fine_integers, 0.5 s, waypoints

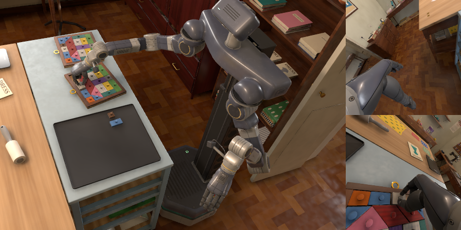R 568 -457 52, 0 1 -100, 96 -28 0, 3, tips 15 33 124, 16 57 126, 7 45 64, -10 42 58, -21 41 52. L 310 420 170, 0 0 -100, -87 -50 0, 96, tips 15 12 123, 21 -106 124, 4 -106 125, -13 -107 122, -28 -104 102. Base. Camera 848 786 1296, -39 -52 -75, -88 46 14
56821,-45692,5161,-25098,-18840,-70,265,1527,3323,12446,1609,5723,12615,668,4454,6439,-968,4179,5773,-2124,4090,5249,30958,41950,17003,-27216,15688,67,9600,1511,1202,12308,2106,-10566,12423,401,-10620,12530,-1250,-10691,12154,-2810,-10438,10221,0,0,0

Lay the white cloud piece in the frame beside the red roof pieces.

56855,-45694,3989,-25125,-18843,-80,37,1579,4307,12190,1728,4866,12322,666,4457,6433,-976,4196,5746,-2089,4093,5247,30936,41964,17008,-27221,15691,65,9600,1511,1202,12308,2106,-10566,12423,401,-10620,12530,-1250,-10691,12154,-2810,-10438,10221,-15,-25,-1
